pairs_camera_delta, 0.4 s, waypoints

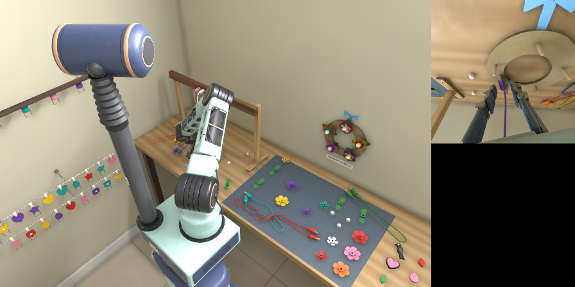R -1 38 1625, 52 30 80, -81 -12 57, 36. Base. Camera 1123, -7 -76 -65

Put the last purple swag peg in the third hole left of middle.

rotation rx=+0.0 ry=+0.2 rz=-0.4 grip=-36 | base forward=+0 left=+0 turn_left=+0.0
